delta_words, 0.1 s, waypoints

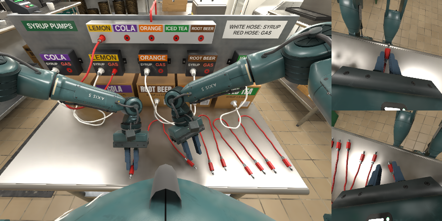R 99 445 224, 31 81 -49, -85 1 -52, 30. L -117 472 191, 0 77 -64, -100 0 1, 14. Base. Head 0 46. Camera 520, 0 72 70, 100 0 0

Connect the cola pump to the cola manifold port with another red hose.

R left 1 down 2 ccw 1 L right 1 up 1 tipaway 1 close 14 B500500500 E495496
